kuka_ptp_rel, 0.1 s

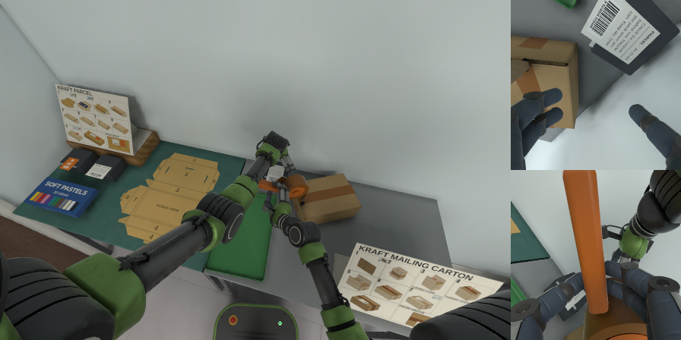R joints -19 -15 108 28 -43 16, 555 -42 267, 97 20 -10, 20 -61 77, 16, tips 0 -17 145, 12 15 146, -12 16 146. L joints -25 41 46 -16 -43 -123, 733 -106 216, 12 -40 -91, 96 28 0, 72, tips 0 45 146, 12 -44 147, -12 -43 146. Torso joints 796. Base. Camera 108 3 993, 59 3 -81, 6 -100 0

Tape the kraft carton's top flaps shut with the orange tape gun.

R: PTP_REL {A1 -3.74, A2 0.86, A3 -2.36, A4 -8.44, A5 0.44, A6 5.43}
R: GRIP(0.6)
R: SET_index({index_x 0.0, index_y -0.9, index_z -1.0})
R: SET_middle({middle_x 0.0, middle_y 1.0, middle_z 0.5})
L: PTP_REL {A1 0.00, A2 0.03, A3 -0.07, A4 0.00, A5 0.04, A6 0.01}
L: GRIP(71.8)
